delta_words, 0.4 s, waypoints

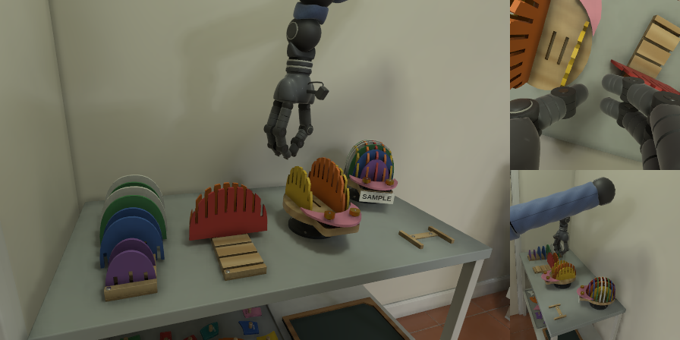R 91 189 740, -6 100 -4, -77 -7 -63, 14, tips 0 -19 176, 15 17 178, -15 17 178. Camera 1216, 2 32 95, 100 -5 0

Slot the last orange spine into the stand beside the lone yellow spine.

R left 86 down 10 near 18 tipaway 1 ccw 37 open 1t500500500i500499500
